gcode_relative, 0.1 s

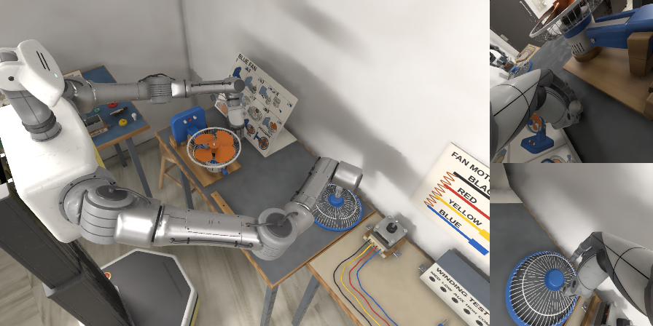R 835 -325 932, 0 0 -100, 92 39 0, 36, tips 13 15 134, 17 86 135, 7 47 80, -11 43 71. L 704 205 820, 0 0 -100, 33 94 0, 21, tips 15 -31 134, 25 -70 136, 6 -66 134, -11 -63 131. Base. Camera 122 -718 1959, 36 52 -77, 83 -56 1

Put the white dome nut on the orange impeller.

T1 G91 G1 X0.0 Y0.0 Z0.0 A0.0 B0.0 C0.0 S35.7
T2 G91 G1 X-3.6 Y-2.5 Z17.7 A0.0 B-0.2 C1.5 S6.1
